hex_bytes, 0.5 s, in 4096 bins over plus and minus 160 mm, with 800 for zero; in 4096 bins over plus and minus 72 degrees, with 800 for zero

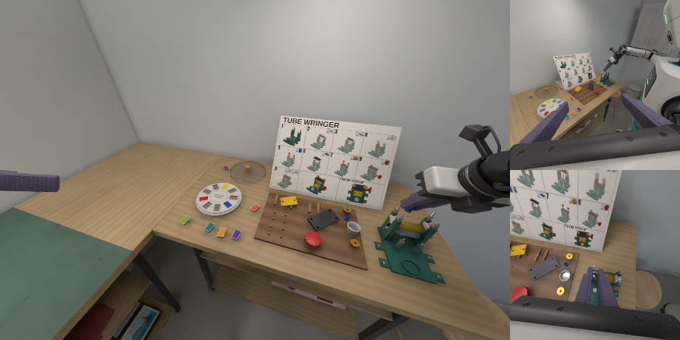R 409 333 308, 12 86 49, 97 0 -25, 13. L -278 146 134, 86 38 35, 45 -25 -85, 128. Base. Camera 488, 0 58 81, 100 0 0

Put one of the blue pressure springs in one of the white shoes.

79FB799397E180083DFFF800800800800800800000800800800
